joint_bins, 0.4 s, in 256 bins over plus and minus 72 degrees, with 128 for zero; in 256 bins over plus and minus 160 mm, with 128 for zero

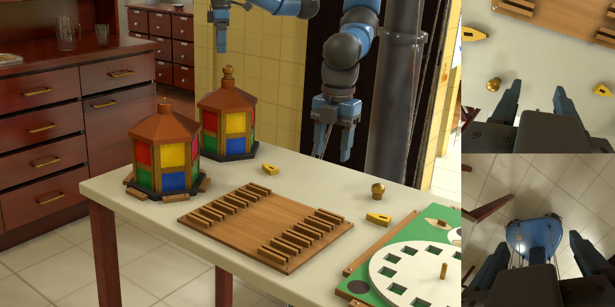R joints -17 7 107 0 -114 17, 449 -105 205, 0 0 -100, 0 -100 0, 94. L joints 68 6 90 0 -96 -17, 230 578 100, 1 0 -100, 77 -64 1, 52. Torso joints 830. Base. Camera 519 1627 526, -6 -92 -38, -100 6 1

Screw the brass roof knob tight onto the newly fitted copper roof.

128 128 128 128 128 128 255 149 127 120 128 138 123 141 128 128 128 128
